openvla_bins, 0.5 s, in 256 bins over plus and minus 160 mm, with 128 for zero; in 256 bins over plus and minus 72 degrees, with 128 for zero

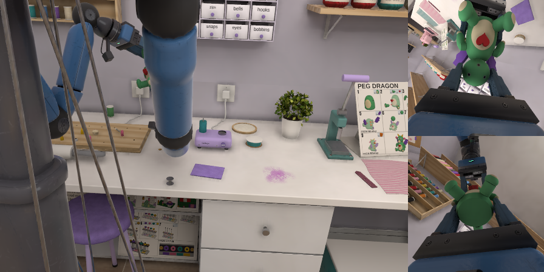R -153 -189 1155, -28 -92 -27, 62 4 -78, 75. L -182 -277 1129, 72 31 63, -65 -2 76, 59. Base. Camera 626, 4 -91 -42

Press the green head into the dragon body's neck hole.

128 137 138 128 145 119 205 109 112 131 129 125 132 135 128 128 128
